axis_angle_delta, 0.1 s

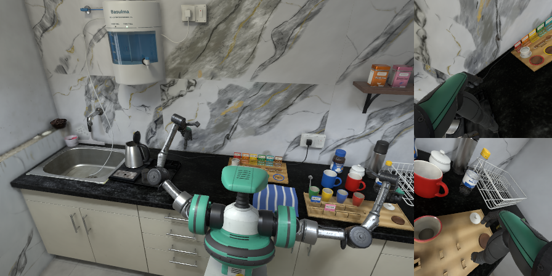R 403 -750 111, 1 -1 -100, 63 -77 1, 72, tips 15 3 124, 24 90 125, 6 90 125, -10 40 66, -21 39 59. L 491 365 308, 0 0 -100, -100 0 0, 96, tips 15 12 123, 21 -106 124, 4 -106 125, -13 -107 122, -28 -104 102. Base. Camera -796 -23 1010, 88 18 -45, 20 -98 -1

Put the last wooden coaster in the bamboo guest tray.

right position: -1.9 -5.0 -1.4; rotation: -0.97 -0.17 -0.20 0.5; gripper: 7.2; index: 0.0 0.0 0.0; middle: 0.0 -0.1 0.0; ring: 0.0 0.0 0.0; little: 0.0 0.0 0.0
left position: 0.0 0.0 0.0
base: 0.0 0.0 0.0
